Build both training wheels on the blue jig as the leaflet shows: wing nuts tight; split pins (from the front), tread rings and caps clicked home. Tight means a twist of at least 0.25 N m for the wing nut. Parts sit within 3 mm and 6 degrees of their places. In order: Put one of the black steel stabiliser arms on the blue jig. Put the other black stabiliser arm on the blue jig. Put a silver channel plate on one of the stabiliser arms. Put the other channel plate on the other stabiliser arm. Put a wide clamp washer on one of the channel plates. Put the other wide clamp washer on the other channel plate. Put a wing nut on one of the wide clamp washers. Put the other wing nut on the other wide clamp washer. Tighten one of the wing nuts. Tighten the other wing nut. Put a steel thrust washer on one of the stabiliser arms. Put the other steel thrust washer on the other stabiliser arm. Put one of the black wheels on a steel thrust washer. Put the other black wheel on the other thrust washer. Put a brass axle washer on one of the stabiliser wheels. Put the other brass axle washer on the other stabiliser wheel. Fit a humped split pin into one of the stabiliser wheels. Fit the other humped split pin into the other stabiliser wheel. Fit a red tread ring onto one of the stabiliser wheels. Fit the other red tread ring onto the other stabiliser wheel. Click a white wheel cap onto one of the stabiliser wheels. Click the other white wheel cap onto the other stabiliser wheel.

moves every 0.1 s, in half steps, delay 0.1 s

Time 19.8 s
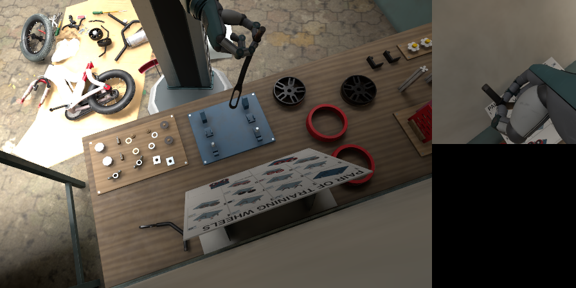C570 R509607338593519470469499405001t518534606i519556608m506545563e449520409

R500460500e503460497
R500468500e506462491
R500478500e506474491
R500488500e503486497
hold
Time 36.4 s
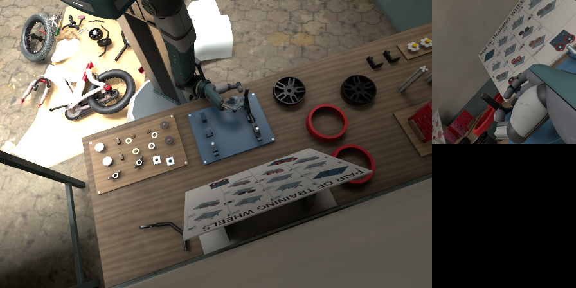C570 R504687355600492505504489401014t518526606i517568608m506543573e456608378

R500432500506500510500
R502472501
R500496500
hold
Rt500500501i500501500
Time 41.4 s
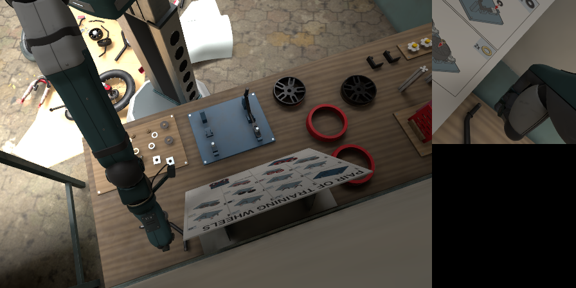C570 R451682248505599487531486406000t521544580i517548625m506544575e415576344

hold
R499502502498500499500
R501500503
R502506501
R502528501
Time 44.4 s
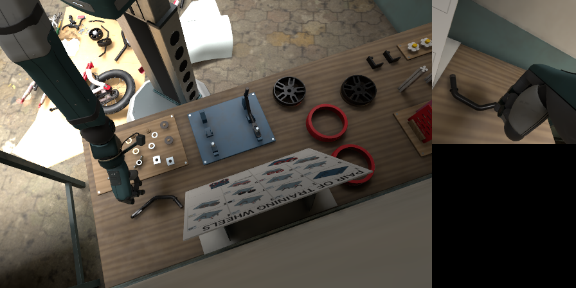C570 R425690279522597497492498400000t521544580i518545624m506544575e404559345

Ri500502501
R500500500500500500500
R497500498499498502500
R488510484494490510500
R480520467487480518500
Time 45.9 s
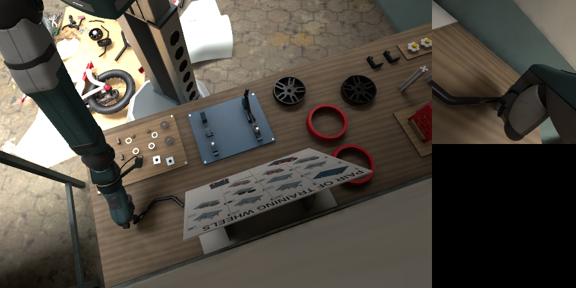C570 R417702261502599487515486402000t521544580i518547624m506544575e401578340

R529498454500496500500
R536498458500496500500i500502501
R540500463500494500500
R542500467498494499500
R546498471498494499500
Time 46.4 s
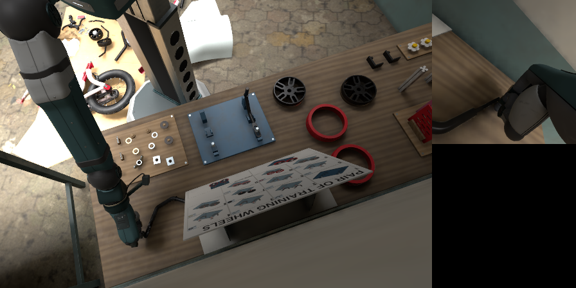C570 R425702249502599487519487403000t521544580i518547624m506544575e404588340

R545494478498494499500
R527474497501498498500
R508452518504502498500
R496452551507506495500
R496466579511508493500
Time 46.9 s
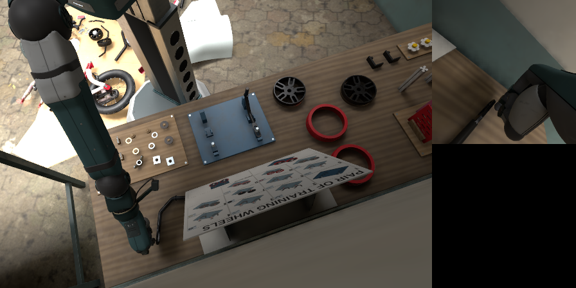C570 R433697246504599488521487403000t521544580i518548625m506544575e407587341

R500476592514508492500
R499478594514508492500
R497480593514510492500
R497480589514510492500
R499488557
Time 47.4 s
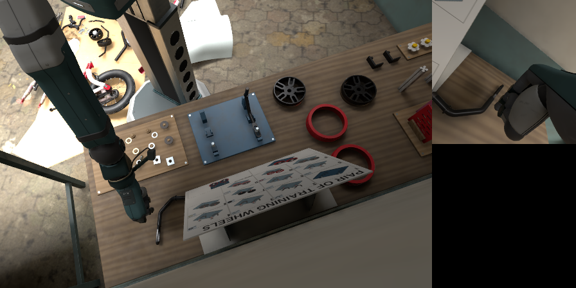C570 R433690269510599497513496401000t521544580i518548625m506544575e408565344

R500496523505502499500
hold
hold
hold
hold
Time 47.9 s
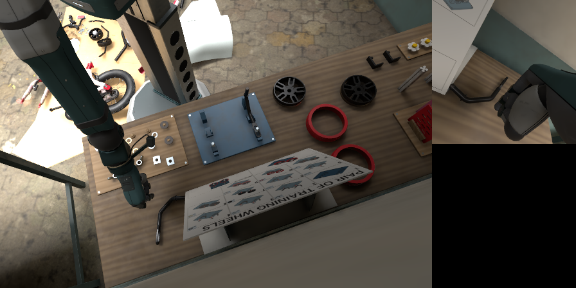C570 R433689276512599501510500400000t521544580i518548625m506544575e409560346

Rt500500502i499503501
Rt499498518i498517504
Rt497481538i497537504
Rt496458539i499547499
Rt496449522i500539495
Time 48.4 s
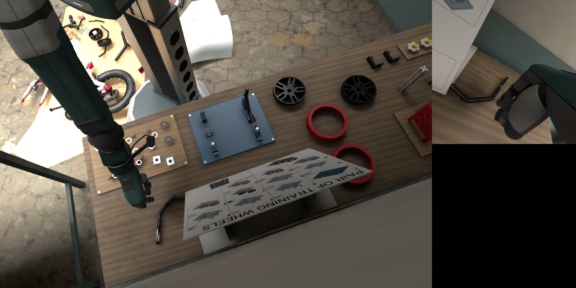C570 R433689276512599501510500400000t520541601i515566628m506544575e409560346

Rt498464506
Rt499482499
Rt499493499
Ri500501500
hold
Rt500499500
hold
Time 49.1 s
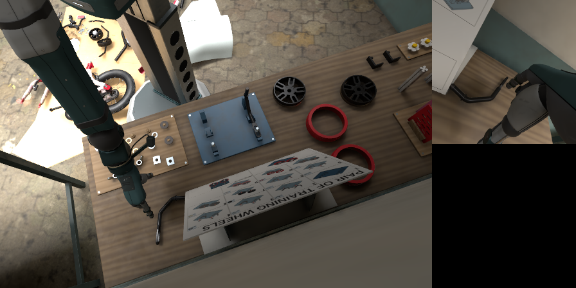C570 R433689276512599501510500400072t515488623i515606624m506544575e409560346

hold
R509508501501502498500t500507502i500490502
R519518499500502496500t500514502i500483499
R523522500501504494500i500485497
R522522499500504493500t500510500i500488488
R522522499500504493500i501488484
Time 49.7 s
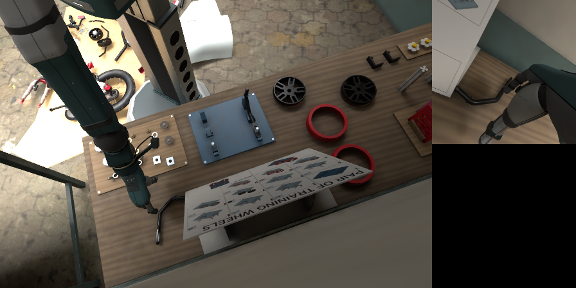C570 R436692276515599501508500400053t515498625i515589623m506544575e411563345

R523522500500504493500i501489488
R526520499501504494500t500500497i501490494
R523522500501504494500t501505493i501491499
R522522499499504495500t501511485i501495500
R522524499499504495500t500511484i500497500
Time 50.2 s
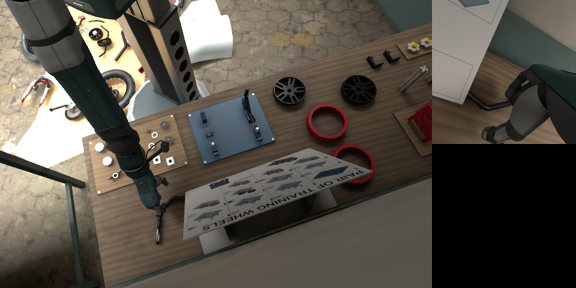C570 R442697276520598501505500400036t516506623i517571608m506544575e414569345

R519526499500502496500t500509489
R512528503t501508495i500499500
R504528500t501508499i500499500
R502526501t500501499i501496499m500500499
R500518500t500499500i500499500m500500499
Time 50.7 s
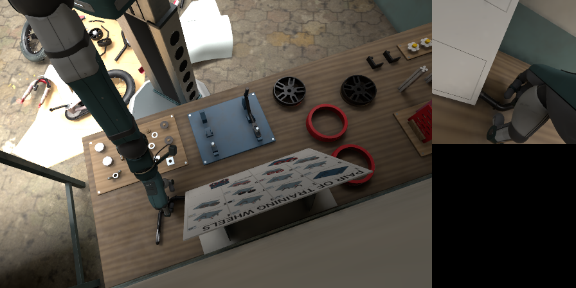C570 R446704276523597501503500400019t517522607i517568608m506544574e416577344

Rt500501499i500498499
Rt501508498i501494498m500500498
Rt501505500i501496500m500500501
Rt501504501i501496501
Rt500502501i500497501
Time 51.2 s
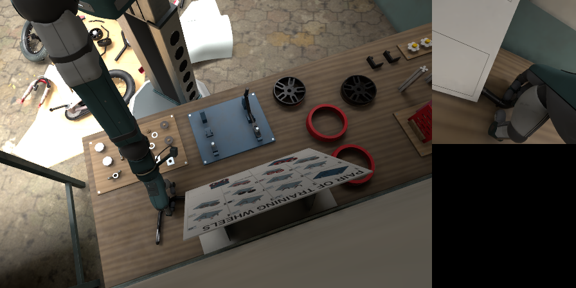C570 R446707276523597501503500400010t517528606i518562606m506543573e416579344

Rt500503500i500496500
Rt500504500i499500500
Rt500504500
Rt500504500
Rt501503498i501496498m500500499
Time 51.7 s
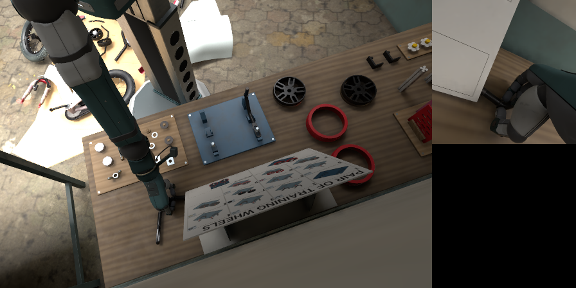C570 R446707276523597501503500400005t517532607i518560608m506543574e416579344

Rt501506496i502491496m500500497
Rt501503497i501493497
Rt501505498m500500497
Ri501496499m500500497
Ri501495499m500500497
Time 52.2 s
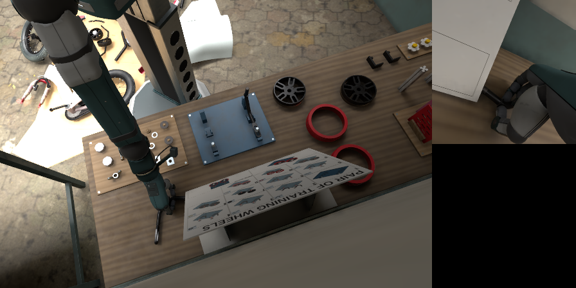C570 R446707276523597501503500400002t518533606i519558607m506543571e416579344

Rm500500497
hold
R497498501t500506497m500500497
R483494502500504500500
R468484503500506500500m500500497
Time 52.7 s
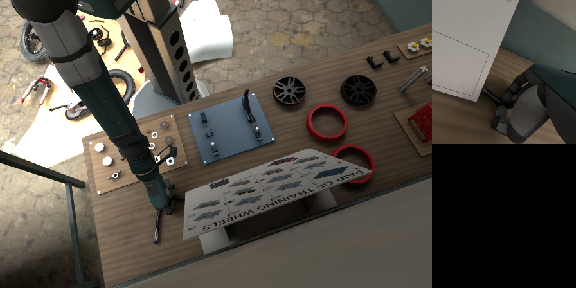C570 R446706276523597501503500400002t518534606i519557608m506544566e416579344

R471466502500506500500
R485448505499504497500
R505436524494506490500t501506497i501494497m500501499
R518438545488510481500t501507497i501492495
R525454561484512475500t502508497i502490494m500501499
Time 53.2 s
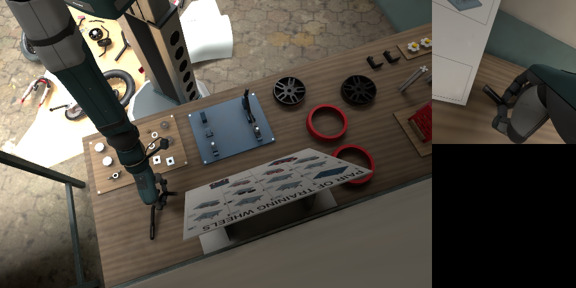C570 R443695279528596496497497400001t517535605i519558609m506544563e413568345

R529472565485512470500t501509497i502489493
R531484566486512469500t502510496i503488492
R533486567487510467500t502511495i503486491
R532486569487508467500
R532488569488506465500
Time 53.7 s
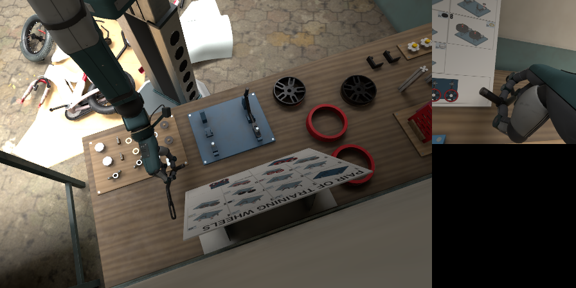C570 R451688295551583480484486402000t517536605i520557609m506545563e419562348

R531488566488504465500i503487491
R532488565489502463500
R532488565490502462500
R532490565491500463500
R533490563493498464500
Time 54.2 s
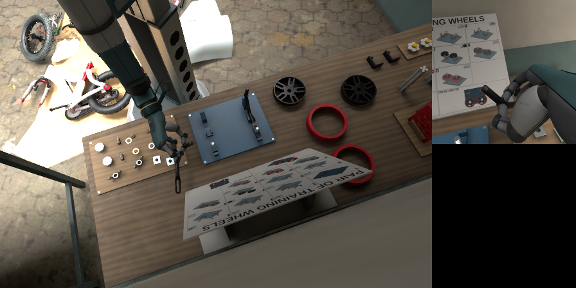C570 R460684312574561470476483405000t518536605i520557609m506545563e427570350

R532488560493496464500
R531488559494494462500
R531490559496492463500t502509496i502487490
R531490559498492464500
R529490558499490462500
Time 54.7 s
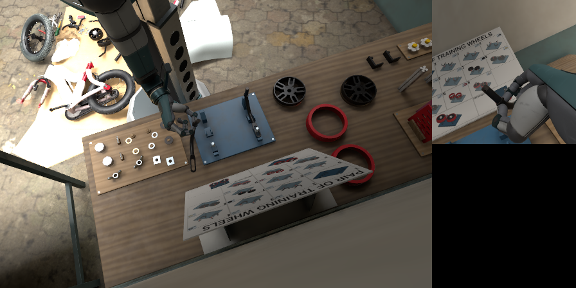C570 R469680327590533472475487404000t518536605i518557608m506545563e436581354

R530490556499488462500
R529492554499488465500
R528500551500488468500
R525506544501488470500
R516506528502492480500
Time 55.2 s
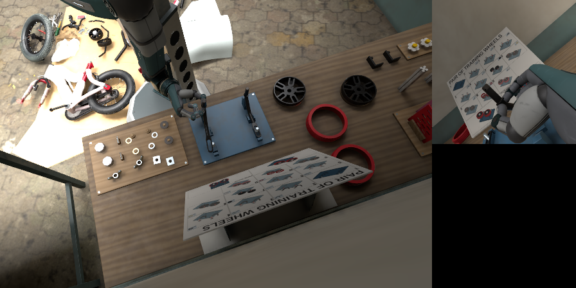C570 R476677341598503482482493402000t519536605i518557608m506545563e445594361

hold
R501498503
hold
Rt500509497i503487490
R497506501497500501500
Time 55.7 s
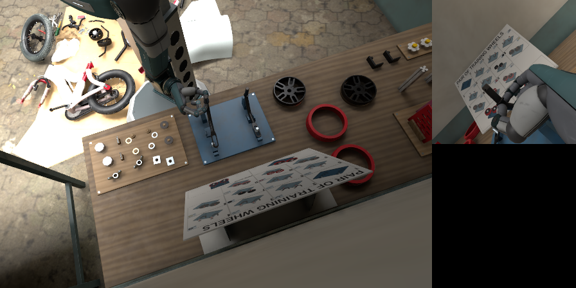C570 R478677343599497484484495401000t519536605i518557608m506545563e446598363

R496510500
R494512499497502501500
R497512498
R498510499
hold
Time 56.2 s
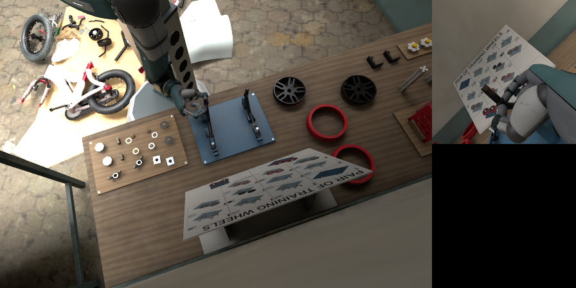C570 R477680343599497484483493402000t518535605i519557608m506545563e446601363

R499508502
R499512502
R500516500
R500514500
R500510500
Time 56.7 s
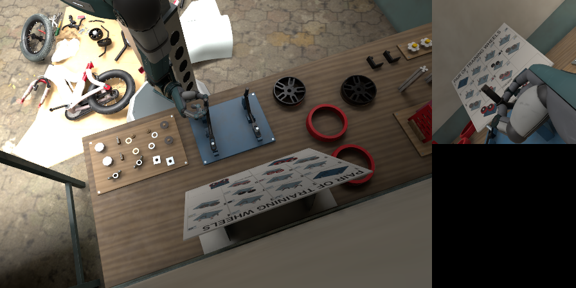C570 R477683343599497484483493402000t518535605i519557608m506545563e445603364

hold
Rt501509497i503486489
hold
R497500501
R487504502503502502500
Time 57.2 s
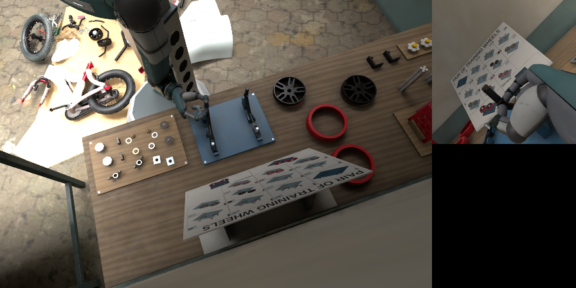C570 R477684343599497484483494402001t518535605i518557608m506545563e445605364

R479508504506502501500
R476510505506504501500
R477514503504504500500
R486516501504502498500
R493516500502502497500t501508499
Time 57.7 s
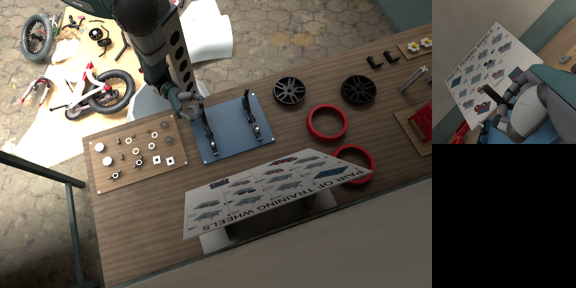C570 R472687344598498481481498402000t518536604i518557608m506545563e444606363

R497512498
R499508495498502499500
hold
hold
hold
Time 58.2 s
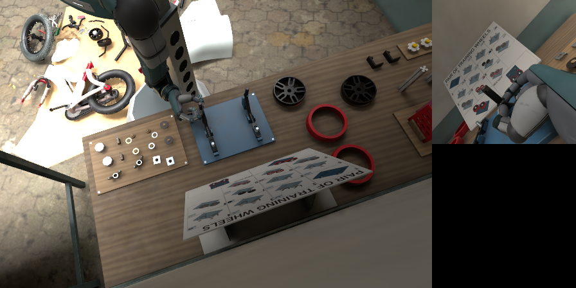C570 R472689344598496481481498402000t517536604i518557608m506545563e443609364

Rt501504500i502492495
Rt500499500i500499500
Rt500498501i500502500
Rt500496500i499504499
R500500500500500500500t500491501i499510499m500499503
R500500500t500490501i499510499m500499507
Rt500495501i499506499m500498507
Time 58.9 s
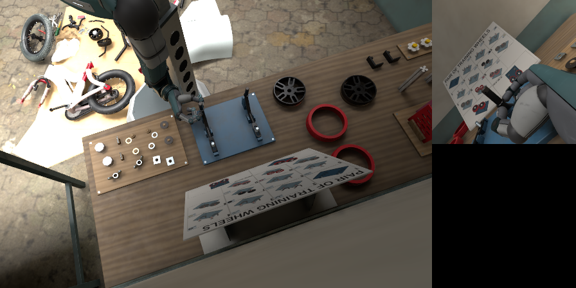C570 R472689344598496481481498402008t517531605i518563608m506545563e443610363

Ri500501500m500500506
R490498501503502502500i500499500m500500505
R475492507508504507500t500501500
R470478508510504510500
R475454504509504508500
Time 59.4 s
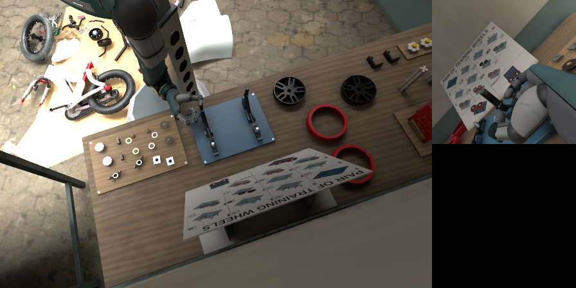C570 R470689344598499480480500402015t517526606i517568608m506543573e442608362

R485438503506502506500
R495430501
R499444502502500501500
R500472500
R500492500
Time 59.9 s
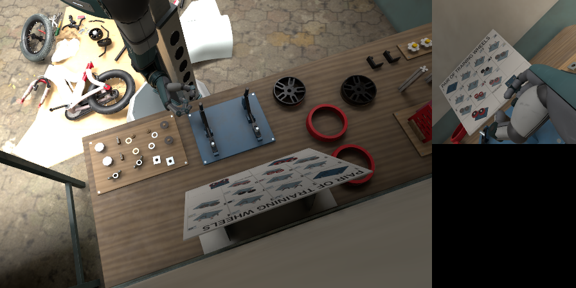C570 R466675345597505478478504403015t517526606i517568608m506543574e443592359

hold
R500500500
R504500486499502506500t500497500i500503500
R511500458497504521500
R513500438495504532500
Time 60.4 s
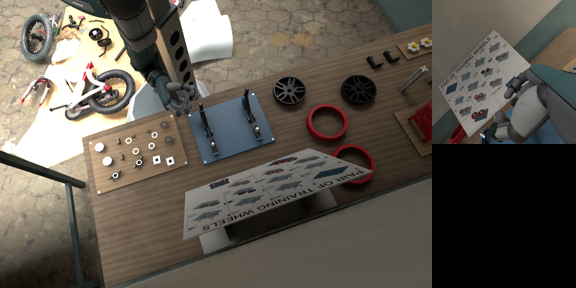C570 R466674343597509477477503403017t517525606i517569608m506543574e442590359

R507500435495504536500
R497500445494504538500
R488498456496502539500
R480500467496500539500
R471500479498500540500
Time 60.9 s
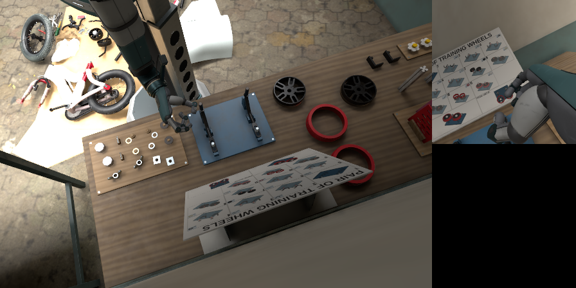C570 R466675328588538473475491404019t517523606i517571608m506543574e437576355

R465500485498498540500
R464500491499496538500
R465500493500494539500
R464500495501494538500
R467502490501492538500
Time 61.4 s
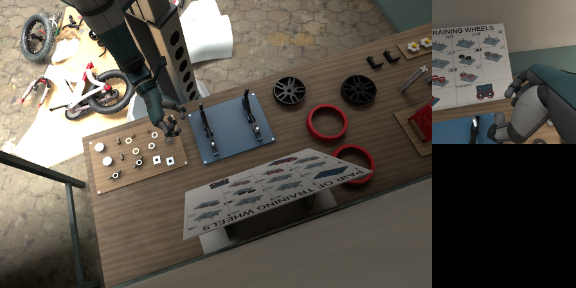C570 R457677325570567476483482403019t517523606i517571608m506543574e430563354

R475502479501490538500
R481502468504488537500
R483502465504488537500
R481502464505486535500
R484502463505484535500
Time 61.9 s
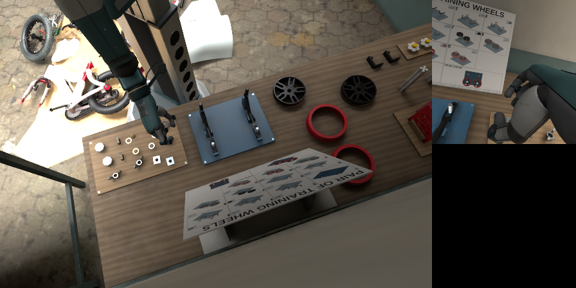C570 R450678319547587483499482402019t517523606i517571608m506543574e424552354

R483502465508482535500
R481502464508482535500
R481504464509480533500
R481506464509480533500
R483522465509480528500
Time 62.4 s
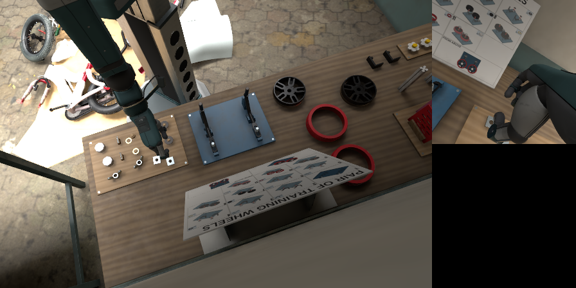C570 R445680311520598495520491402019t517523606i517571608m506543574e419546356

R485548470507482525500
R489554480504486516500
R494530490502494508500
hold
hold
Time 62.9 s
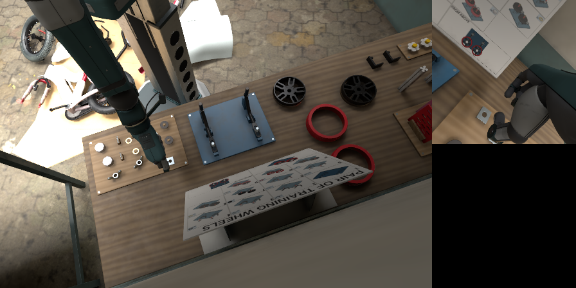C570 R442689305505600502532500405019t517523606i517571608m506543574e418551352

hold
R500532500500500500500
R502560501
R502564501
R502550501
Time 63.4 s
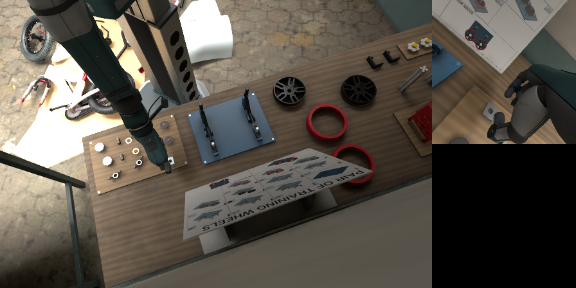C570 R442697305505600502532500405019t517523606i517571608m506543574e419557350

R501538503
R500528500
R500514500
hold
R500500500
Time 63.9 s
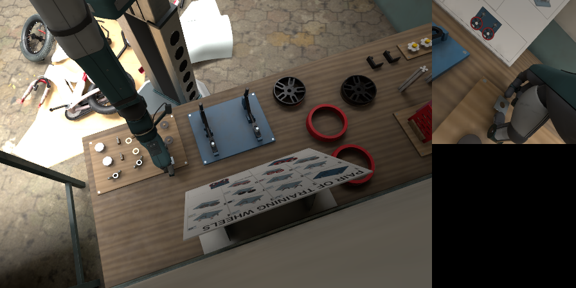C570 R442704306505600502532500405019t517523606i517571608m506543574e420566348

Rt500505500i500495500
hold
Rt501504500i501495500
Ri501495500
Rt501501500i501495500
